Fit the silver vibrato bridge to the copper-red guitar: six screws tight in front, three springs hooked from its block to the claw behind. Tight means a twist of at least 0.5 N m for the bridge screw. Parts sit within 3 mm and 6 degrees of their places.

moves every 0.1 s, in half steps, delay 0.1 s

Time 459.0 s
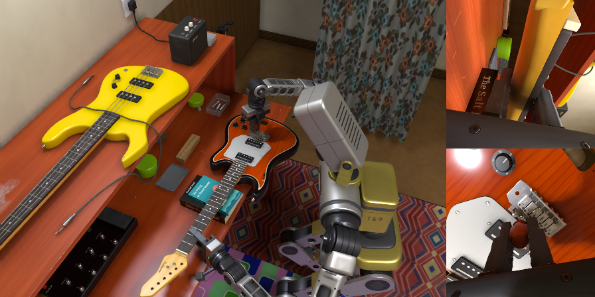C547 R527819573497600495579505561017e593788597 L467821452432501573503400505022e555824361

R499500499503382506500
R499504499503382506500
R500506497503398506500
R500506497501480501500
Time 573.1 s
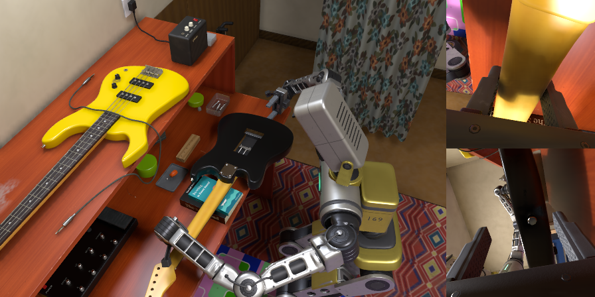C547 R542822600443498418499600499074e602776598 L461827440513595527411499546045e513794389

hold
hold
R496500499
hold
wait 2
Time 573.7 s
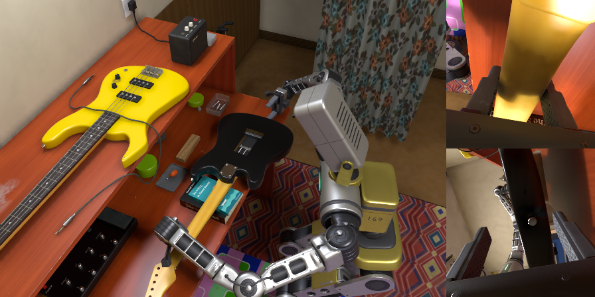C547 R542822600443498418499600499074e602776598 L461827440513595527411499546045e513794389

L500518497
L500514497494500500500
L500506497492500503500
L503500497489500503500
L501496499489498503500
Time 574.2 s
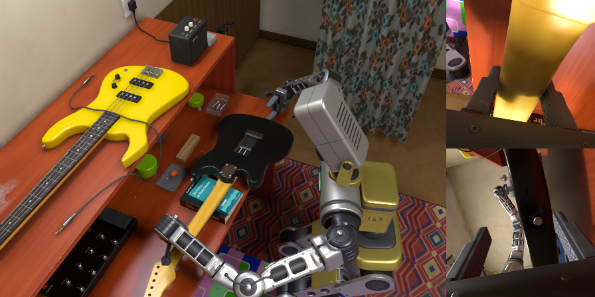C547 R542822600443498418499600499074e602776598 L461825440512596525411499546045e513793389

L501496499489500503500e497486500
L501496499489500503500
L501498499489498503500e499484499
L501500499490498502500
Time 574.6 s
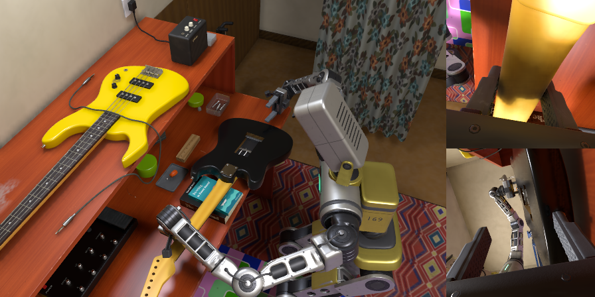C547 R542822600443498418499600499074e602776598 L462819440508598519411498546045e512789389

L501502499492500500500e500484497
R499500499 L501498499492500500500
Re499496501 L501494499e499486499
Le500486497
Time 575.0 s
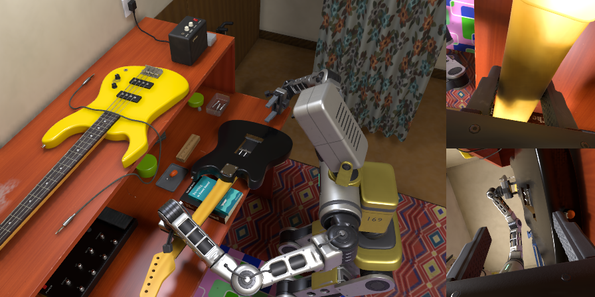C547 R542822600443498418499600498074e601776598 L462817440507599514411500545045e511785389

hold
hold
L500494500500500500500
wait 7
R501496501500500500486 L500492500500500500531
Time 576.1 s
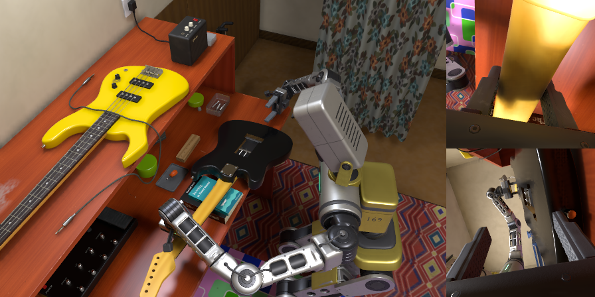C547 R542822600443498418499600499074e602776598 L462817440506599513411500545045e511784389

R505478507 L500500500
R506456511
R510440507494494503500 L501508499
R517434496490486507500 L501500499
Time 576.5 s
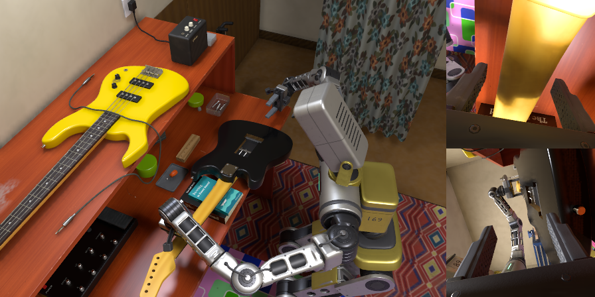C547 R542818601443498418499600499060e599771598 L462817440506599513411499545076e511784389

R507446474493474513500e507494498 L501492499
R492462455498464514500e517522502 L500480497e500480500
R484480453505464513500e516534504 L498460496497500500500e501458501
R483490457513468512500e506532503 L497442494e499442501
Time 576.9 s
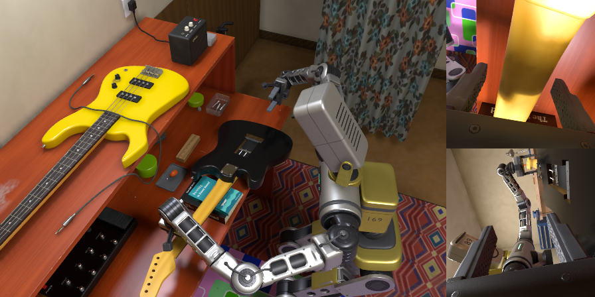C547 R544806598455491411493600494060e600769597 L462816440506599513411500545076e511782389

R481494461519470512500e486512503 L500440511507494498500e503444503
R477498463523472513500e467490500 L513454548520482496500e501470501
R474498463527470514500e455470496 L523466578528472493500
R474500466532470516500 L540472604538462486500
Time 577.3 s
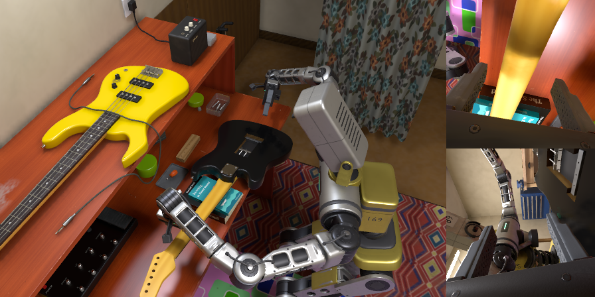C547 R540804589479499402485599502060e598772598 L462804442506598517409499542076e512772389

R475502469533472517500 L556476622546454474500
R475502471535476516500 L570472624548452463500
R473502476535476516500 L579466618546452453500
R475504480533478514500 L576464594538460450500
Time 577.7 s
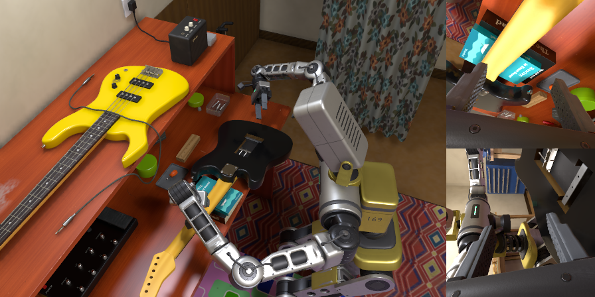C547 R534804580502524403469592522060e588764596 L474797469511585551401508509076e511777390

R475506483532480513500 L565466571531470452500
R475504485532482516500 L562464563529476456500e505492483
R473504486535482516500e491480492 L576448568536482452500e513446465
R471504487536480514500e479464481 L589428574547484446500e514438467
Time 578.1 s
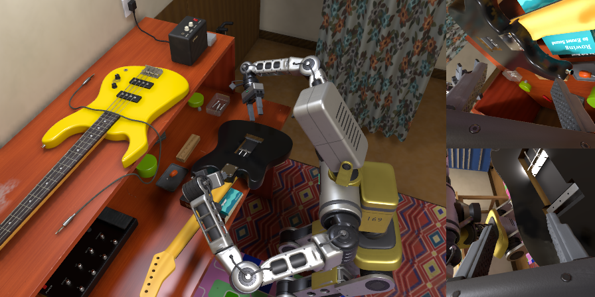C547 R528805576512548413454580538060e583756593 L489790487522564574410542490076e511780388

R468504487536478514500 L584414569552480434500e515452475
R467502486537478515500 L569410558549474426500e512470481
R470502486536478514500 L541418544538466421500e509480487
R467500486537478513500 L515434530528462417500e508484488
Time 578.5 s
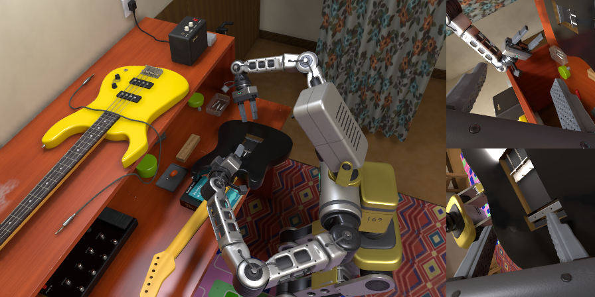C547 R522806573518571432439562549060e578748588 L506772502529520594441580501076e514769383

R465502484542474514500 L492456520514460420500e507486490
R464502483544472514500 L482480513502462423500
R467502483542474511500e477470468 L479500508492464422500
R472502483539474508500e481486480 L479516505484464417500
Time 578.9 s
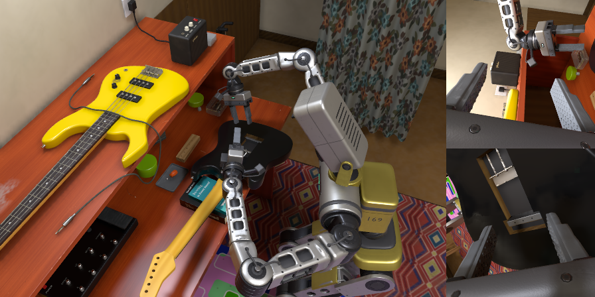C547 R514806570520590461424539551060e572738580 L507762507504498600497600503076e516765381

R477502484536474506500e481492485 L487532505474466419500
R478502485536476506500e478494485 L500544503466470431500e509450517
R481502488534478504500e480498487 L516542501461488472500e518432522
R485502489531478502500e478502488 L527536500455508513500e519432523
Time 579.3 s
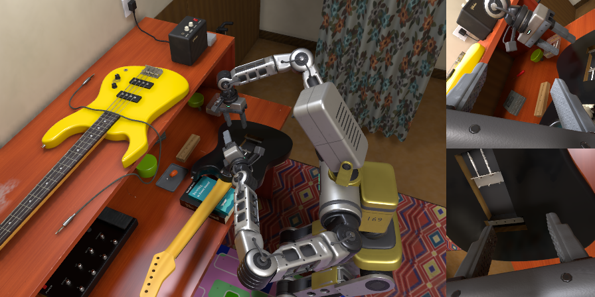C547 R509807566520598492413521544060e568736576 L504768508482520596553585492076e518755383

R487502491530478500500e478502488 L527530500455520532500e510456525
R487504491530480500500e477504487 L533530500455532540500e488500527
R488502492533480500500e477504487 L538526500457544547500e480514531
R490502493535478500500e474506487 L540524498458552548500
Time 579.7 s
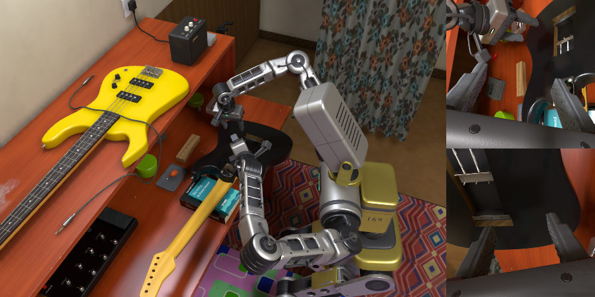C547 R506807564518597518406512533060e563736573 L510775508488548587533584458076e519747388

R488502495535476500500e471510487 L537520498462556547500
R484504496535474500500e471514487 L532524497462562547500
R481504497537474501500e470518489 L531526493462568547500
R481504497534474504500e474514487 L528528490461574546500
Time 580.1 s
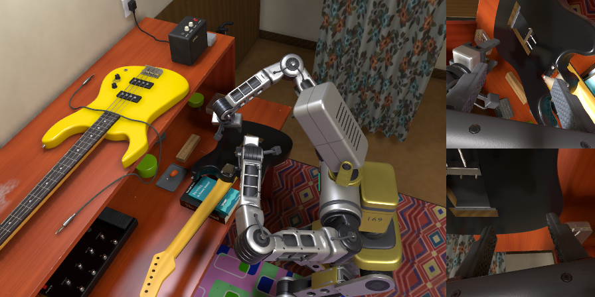C547 R503808563512588546402504517060e557738570 L518780508500570571481570431076e516748397

R483504498528476504500e478512488 L523532486459576541500
R487504499520484502500e484512496 L515536481458578537500
L508536477455578534500
L500534470450578530500
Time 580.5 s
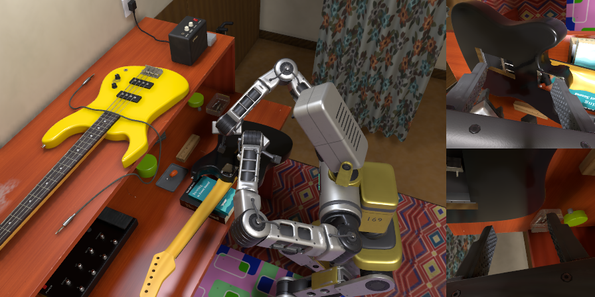C547 R499808562500576565400500501060e552741568 L523787505508590543426534442076e514747409

L496530466447578525500
L493524466451566518500e517482562
L493516472462550511500e519480547
L496506483476530505500e512488528
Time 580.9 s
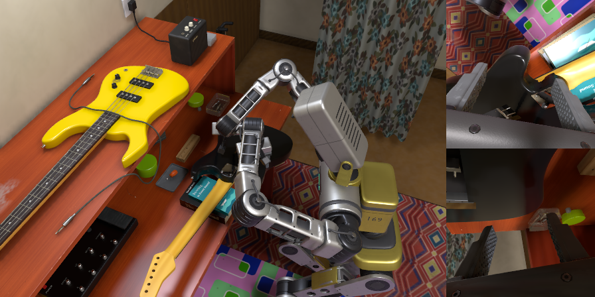C547 R499808562500575566400500501060e551742568 L523793499505600508402506481076e516745424

L497502494490512502500
L499500499
hold
hold
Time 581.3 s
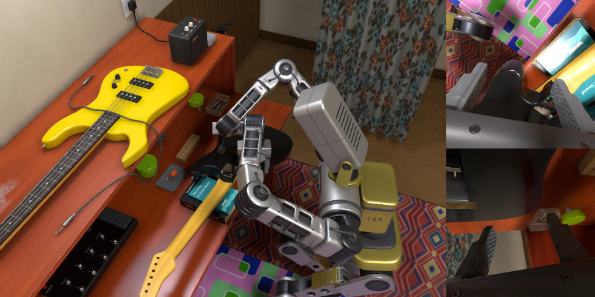C547 R499808562500575566400500501060e551742568 L522794496501600492400501500076e518744428

hold
hold
R503500500 L500502500
hold
R501500501
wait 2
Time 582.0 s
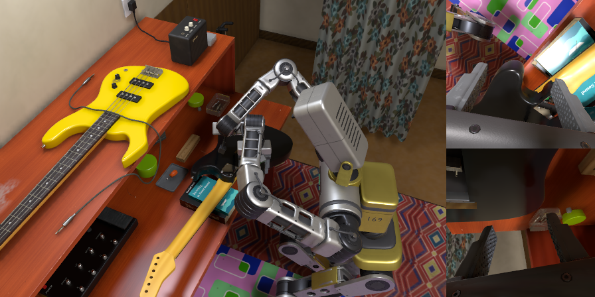C547 R499808562500575566400500501060e552742569 L522795496501600493400501499076e517744428

hold
R502498504
R503492514500500503500
R505486527499502504500
R510480539499504507500e535488521
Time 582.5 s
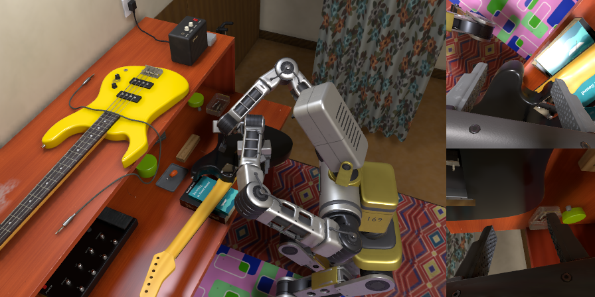C547 R500807564499576566400498501060e553741570 L522795496501600493400501499076e517744428

R516476550498506509500e546486526
R522474559496506510500e558490534
R527474565495504512500e568494538
R531476567492504514500e577500541
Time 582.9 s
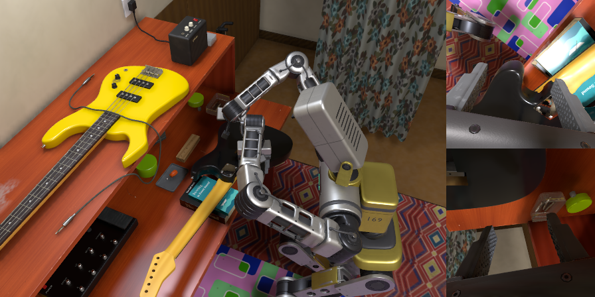C547 R504802576497577564400492505060e563739576 L522795496501600493400501499076e517744428

R537482564491504516500e582510543
R539490558488502516500e585520543
R538498551485500516500e587532542
R533508538481496518500e584546539
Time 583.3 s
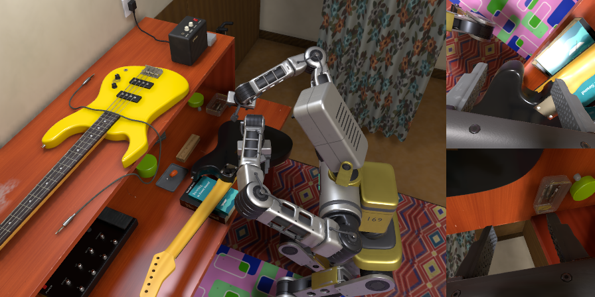C547 R511799588490581558402482508060e581741585 L522795496501600493400501499076e517744428

R525518523481492521500e578558536
R517522511484490520500e566566531
R507524498484488520500e553572525
R495524485484486520500e539576520
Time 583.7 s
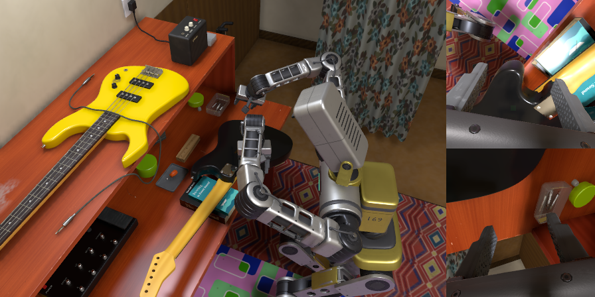C547 R516802594474585546405468506060e598753594 L522795496501600493400501499076e517744428

R483522471485482522500e526578516
R474518457487480523500e513578512
R468512446488478522500e500574508
R463506439488476522500e490572505 Le500500500
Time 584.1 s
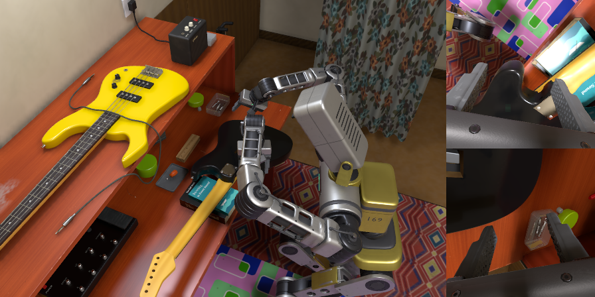C547 R512807586453583529413451497060e604771597 L522795496501600493400501499076e517744428

R463500436491476522500e485566502
R459490427492474523500e473562500
R465490432494476519500e474550498
R472486445495480517500
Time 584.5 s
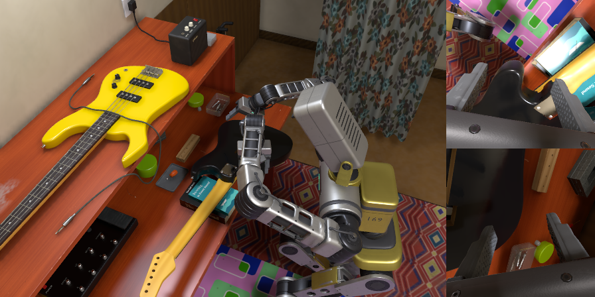C547 R505807574438577515422439487060e601785598 L522795496501600493400501499076e517744428

R478488458498486514500
R486492479502494510500
R493496493e494502500
R497496500501500501500
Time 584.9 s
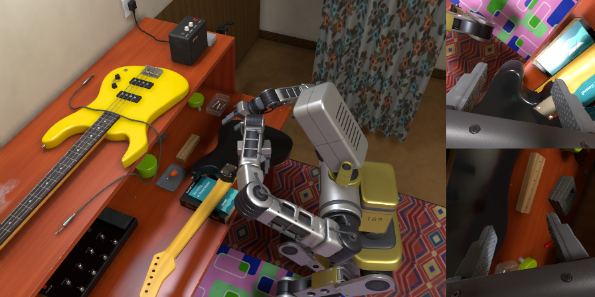C547 R501804565429570507430431480060e597791597 L522795496501600493400501499076e517744428

hold
hold
hold
B500500497
B499500488
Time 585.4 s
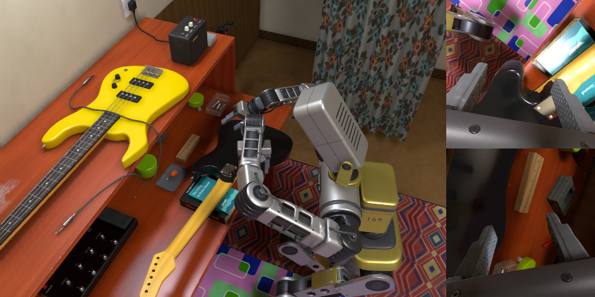C547 R500804565429570508430431479060e596791597 L522795496501600493400501499076e517744428

B498500477
R501500501 L501500501 B497500465
B496500455
R501500501 B496500445
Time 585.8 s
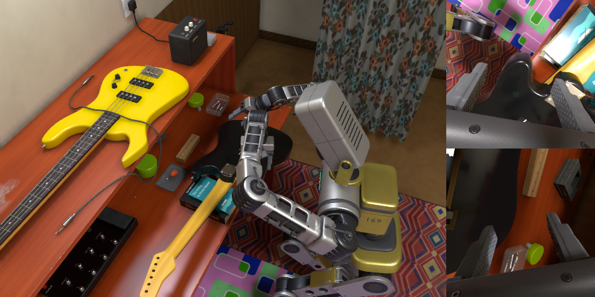C547 R508804571429570512429431484060e606791597 L525795501501600493400501506076e516744433

L501500501 B495500437
R501500501 B495501431
L501500501 B494501427
R501500499500502500500 B494500424
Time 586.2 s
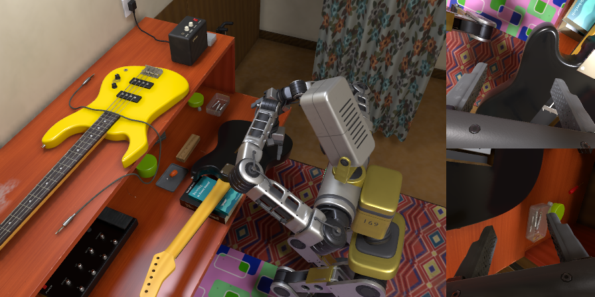C547 R531804587433570525428431497060e633790594 L535795514499600492403501524076e513744450

B494500423
B494500423
B494501426
B494501430
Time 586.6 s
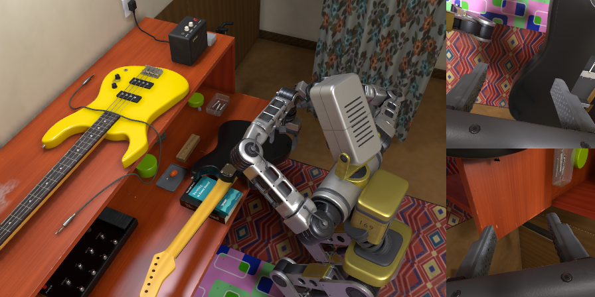C547 R568804600442570542430431517060e664790582 L553795529497600493413501549076e514744470

B495500436
B496500444
R499502501 B497500454
R497500500 B497500464
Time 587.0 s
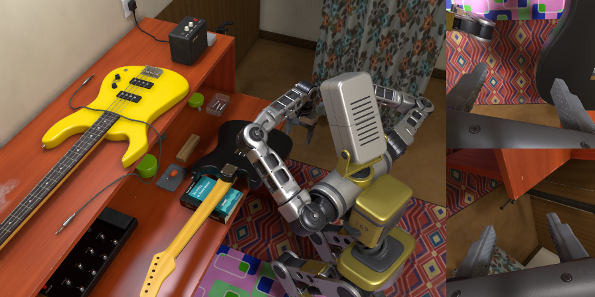C547 R595804604451570552434431530060e688790567 L567795537496600493423501564076e519744487

B498500474
L499500499 B499500485
R497500500500498500500 B502500495
L497500500 B512500500
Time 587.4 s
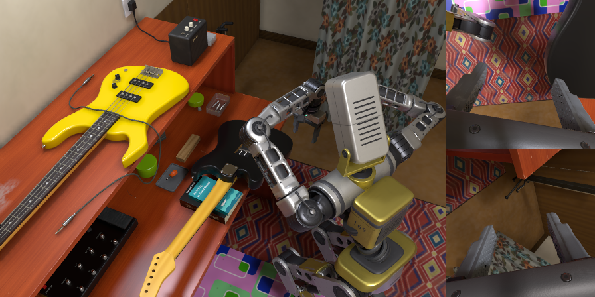C547 R605804604454570555436431534060e696791560 L572795539496600494428501569076e522744493

B526500501
B540500500
B551500500
B558500500
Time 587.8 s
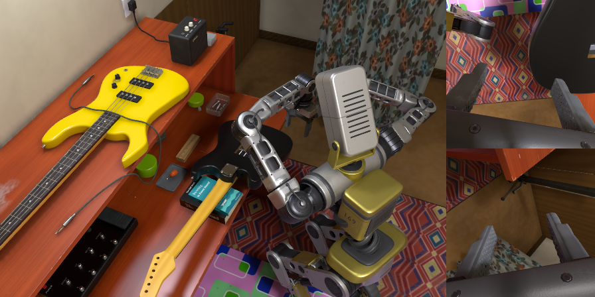C547 R597804614454570555436431533060e690791568 L564795549496600494428501569076e515744501

B560500500
B558500500
B552500500
B543500500
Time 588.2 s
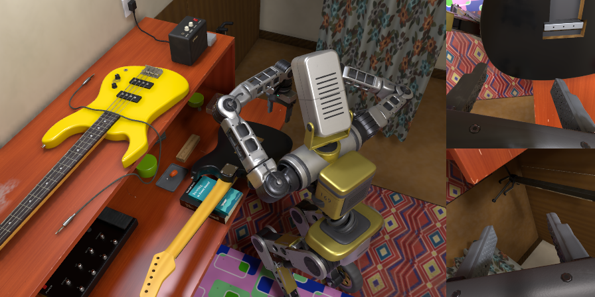C547 R582804632454570555436431533060e674791588 L550795567496600494427501569076e500744522

B531500500
B518500500
B505500504
B499500515
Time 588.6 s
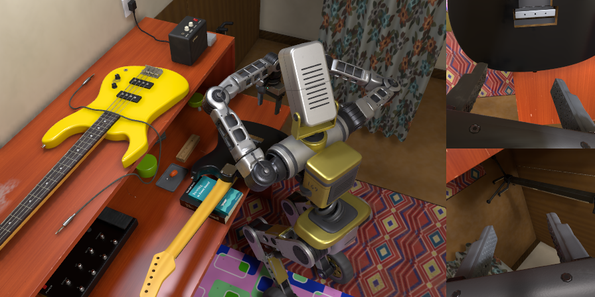C547 R573804644454570555436431534060e665791600 L541795579496600494427501569076e491744533

B498500532
R497500500 B500500547
L497500500 B501500558
R497500500 B501500564
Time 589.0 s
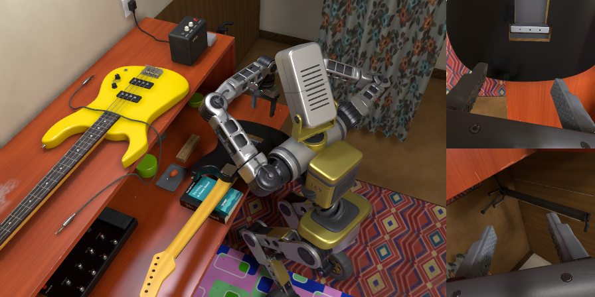C547 R558804642448570550433431526060e656791607 L533795574496600493420501561076e489744525

B500500564
B500500557
B500500546
B501500531
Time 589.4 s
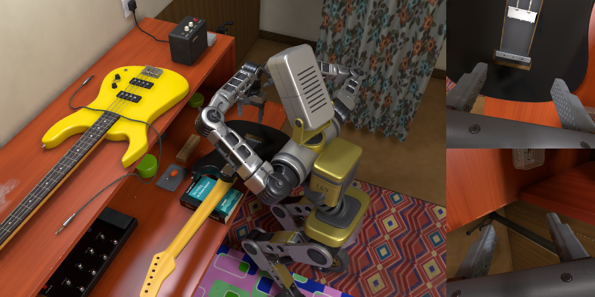C547 R533804636440570539429431513060e635792620 L521795564498600493411501545076e486744508

R503500500 B500500514
R504500501 L501500501
hold
hold
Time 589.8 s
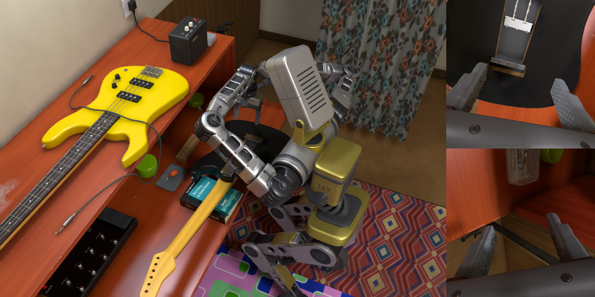C547 R528804634438570537428431511060e628791623 L518795562498600493409501541076e485744502

hold
hold
R496528499500506489500
R489554500499514477500
R469564513503520464500
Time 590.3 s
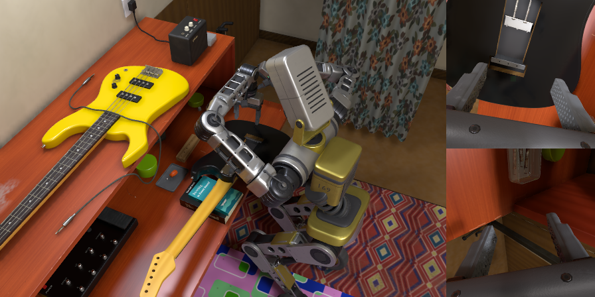C547 R528806634441572538426433512060e626793623 L519795562498600493409501541076e486744503

R456562522509524454500
R444550517513524450500e342522507
R442534507516524450500e351480502
R450522495515520454500e375460497
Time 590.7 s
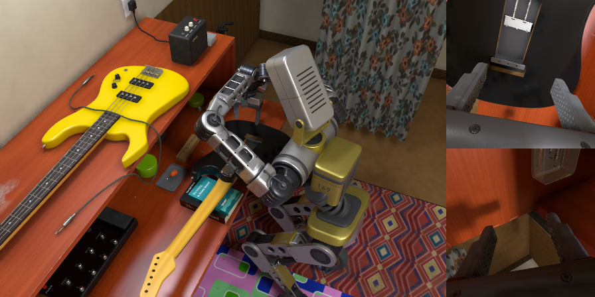C547 R519819637473583549412458523060e597805626 L518795562498600493409501541076e486744503

R464522483511516461500e405440497
R471524479510516466500e416424494
R471524479510516466500e417424484
R464526480509516467500e407444466
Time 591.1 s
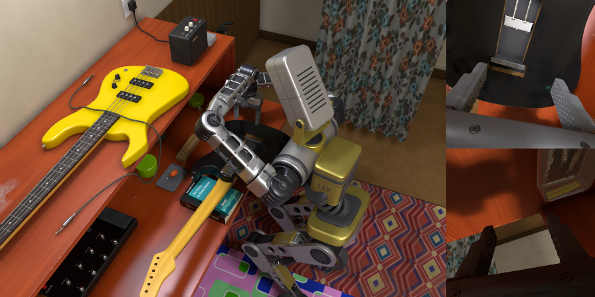C547 R510824635506581559407484533060e574792625 L519795562498600493409501541076e486744503

R454524488506514473500e405458453
R438516508504508484500e420460451
R430506528e434466453
R440502529e452484461
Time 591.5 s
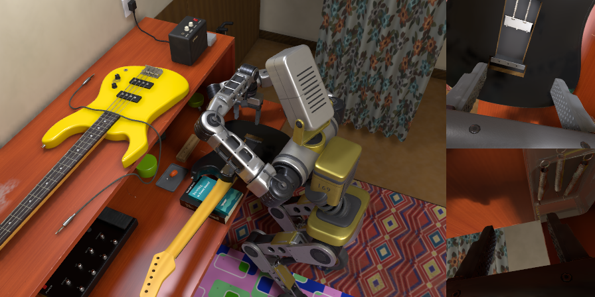C547 R499829633528574561409500542060e554781615 L518795562498600493409501541076e486744503

R458502519
R481504509
R494502503
hold
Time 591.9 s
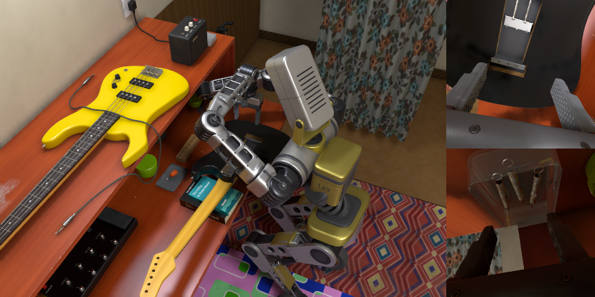C547 R490829637528574561409501542060e546779608 L518795562498600493409501541076e486744503

hold
R499502501499494499460
R497502503498488496460
R497502506497480492470
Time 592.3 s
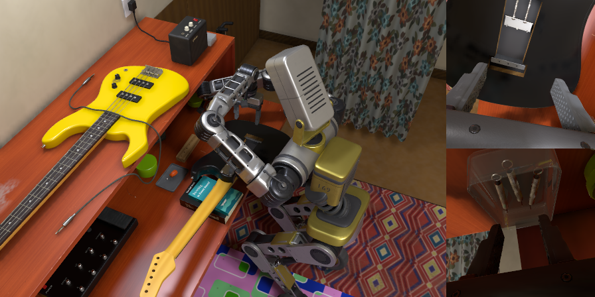C547 R490829637527574561408501539027e546779609 L518795562498600493409501541076e486744503

R497502506495474487500
R497502506497472486500
R496502504497474489500
R496502504498478490500
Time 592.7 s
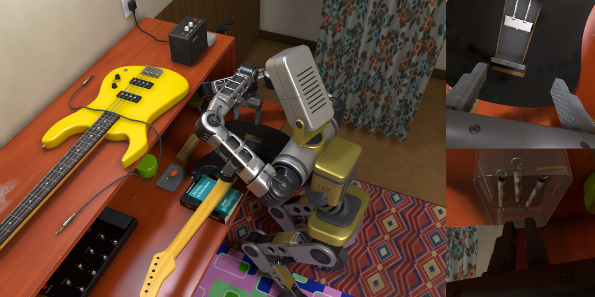C547 R489830639522574564403511520012e548779610 L518795562498600493409501541076e486744503

R496502504498484493500
R500514503498492496500
R500526500
R500530500
